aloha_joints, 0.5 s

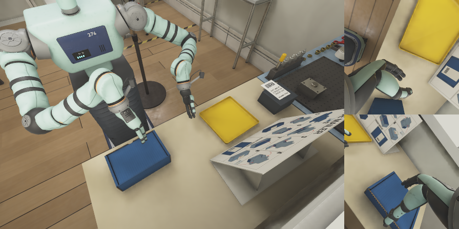R joints 73 18 -43 96 83 -129 103, 516 30 942, -14 -2 -99, 97 18 -14, 81, tips 12 -11 103, 18 87 105, 3 90 105. L joints 20 58 -18 124 61 -77 -127, 521 280 871, 95 -25 -20, 19 -5 98, 30, tips 13 -18 104, 18 -60 105, 4 -61 106. Torso joints 209. Base. Camera 859 9 1463, -52 26 -81, 49 87 -4
[0.346, 1.020, -0.317, 2.159, 1.057, -1.340, -2.212, 0.37, 0.013, -0.018, 0.104, 0.018, -0.060, 0.105, 0.004, -0.061, 0.106, 1.272, 0.322, -0.756, 1.677, 1.457, -2.249, 1.797, 1.00, 0.012, -0.011, 0.103, 0.018, 0.087, 0.105, 0.003, 0.090, 0.105, 0.209, 0.000, 0.000, 0.000]

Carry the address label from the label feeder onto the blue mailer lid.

[0.343, 1.022, -0.314, 2.150, 1.060, -1.329, -2.223, 0.37, 0.013, -0.018, 0.105, 0.018, -0.061, 0.105, 0.004, -0.061, 0.106, 1.276, 0.315, -0.758, 1.664, 1.452, -2.246, 1.792, 1.00, 0.013, -0.010, 0.104, 0.018, 0.089, 0.105, 0.003, 0.090, 0.105, 0.209, 0.018, 0.052, 0.048]
